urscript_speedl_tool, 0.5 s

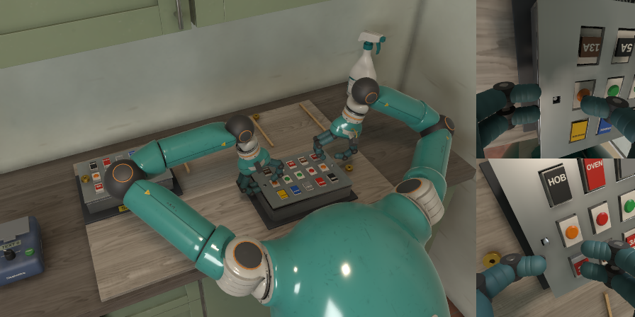R 246 876 982, -30 95 -6, -95 -31 -11, 31, tips 0 -17 126, 12 31 131, -12 31 131. L 47 890 888, 27 96 10, 89 -29 35, 36, tips 0 32 130, 12 -21 128, -12 -22 128. Base. Camera 1880, -2 66 75, 100 3 0

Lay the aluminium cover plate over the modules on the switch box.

speedl(in_tool([0.001, 0.018, -0.072, 0.00, 0.00, 0.00]), a=5) # right
rq_move(163) # right
set_thumb([0.000, -0.032, 0.006]) # right
set_index([0.000, 0.000, 0.000]) # right
set_middle([0.000, 0.000, 0.000]) # right
speedl(in_tool([-0.002, 0.022, -0.096, 0.00, 0.00, 0.00]), a=5) # left
rq_move(167) # left
set_thumb([0.000, 0.000, 0.000]) # left
set_index([0.000, -0.024, 0.006]) # left
set_middle([0.000, -0.019, 0.005]) # left
set_base([0.000, 0.000, 0.000])
